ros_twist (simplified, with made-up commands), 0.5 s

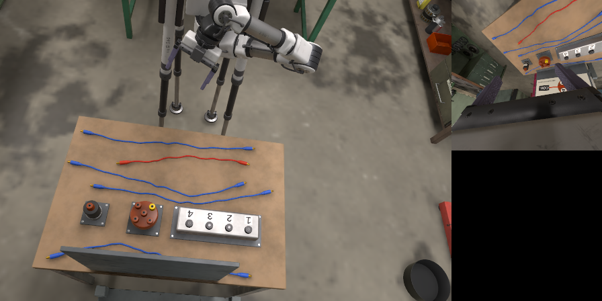R 504 -75 436, 31 -35 -88, 32 91 -24, 110. Base. Camera 1163 -67 1256, -45 13 -88, -3 99 16

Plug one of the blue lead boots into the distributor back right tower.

twist: {linear: {x: 0.000, y: 0.000, z: 0.000}, angular: {x: 0.00, y: 0.00, z: 0.00}}
gripper: {position: 0.110}
cmd_vel: {linear: {x: 0.106, y: -0.138}, angular: {z: -0.054}}
